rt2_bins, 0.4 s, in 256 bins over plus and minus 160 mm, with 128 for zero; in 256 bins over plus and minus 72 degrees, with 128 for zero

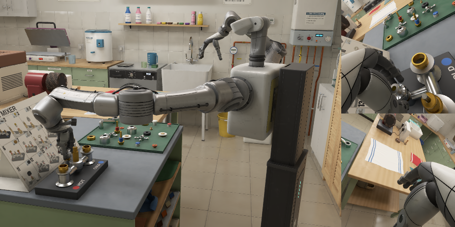R 445 -399 1238, 0 0 -100, 100 0 0, 104, tips 9 -10 133, 25 112 135, 7 113 135, -11 113 131. L 600 545 946, -2 -4 -100, -53 85 -2, 37, tips 14 -24 134, 25 -77 136, 6 -77 135, -11 -44 71. Base. Camera -352 1361 1464, 49 -82 -28, -86 -52 2

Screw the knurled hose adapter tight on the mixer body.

0 128 128 128 128 128 128 0 128 128 128 128 128 128 128 128 128 128 128 128 129 128 127 129 128 191 165 128 128 128 128 128 128 128 128 128 128 128 128 128 128 128
